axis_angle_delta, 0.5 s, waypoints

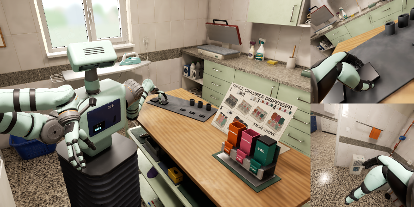R 348 -261 339, 43 20 -88, 59 -80 11, 81, tips 13 -10 103, 18 89 104, 3 90 105. L -117 705 25, 35 0 -94, -1 -100 0, 45, tips 14 -11 105, 17 -69 105, 3 -69 105. Base. Camera 853 -536 760, -59 69 -43, 77 64 -3

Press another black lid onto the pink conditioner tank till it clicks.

right position: 0.0 0.0 0.0
left position: 3.1 -0.5 4.2; rotation: 0.11 0.00 -0.99 0.7; gripper: 3.1; thumb: 0.3 -4.1 -1.5; index: 0.0 2.8 -0.7; middle: 0.1 1.8 -0.5
base: 0.0 0.0 0.0
